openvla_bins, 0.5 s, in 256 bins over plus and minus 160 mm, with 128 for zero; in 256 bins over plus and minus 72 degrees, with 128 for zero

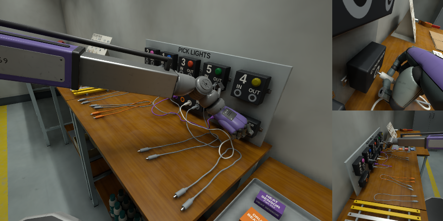R 266 89 616, 35 71 61, 65 29 -70, 0, tips 19 37 104, 19 58 103, 7 33 70, -8 29 63, -17 31 56. Base. Camera 390, 6 -89 -46

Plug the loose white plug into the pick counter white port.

132 122 131 128 128 128 0 129 135 123 130 122 122 128 128 128 128 128 128 128 128 128 128 128 128
